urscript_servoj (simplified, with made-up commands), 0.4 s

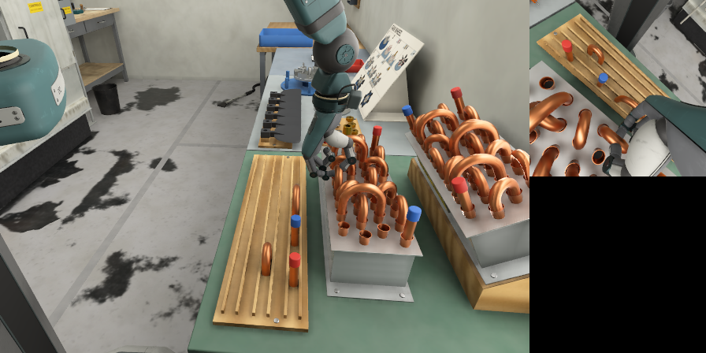R joints 12 56 91 33 -157, 593 -139 108, 49 -34 -80, -66 46 -60, 2, tips 18 34 105, 19 57 107, 7 45 63. Torso joints 847. Base. Camera 194 -584 468, 39 75 -53, 89 -46 -1
servoj([0.2057, 0.9790, 1.5907, 0.5742, -2.7374])
rq_move(250)
set_thumb([0.018, 0.034, 0.105])
set_index([0.019, 0.057, 0.107])
set_middle([0.007, 0.045, 0.063])
set_torso([0.847])
set_base([0.000, 0.000, 0.0000])

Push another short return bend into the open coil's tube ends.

servoj([0.2051, 1.0172, 1.5674, 0.5640, -2.7368])
rq_move(255)
set_thumb([0.020, 0.052, 0.095])
set_index([0.022, 0.040, 0.095])
set_middle([0.007, 0.044, 0.063])
set_torso([0.846])
set_base([0.000, 0.000, -0.0002])
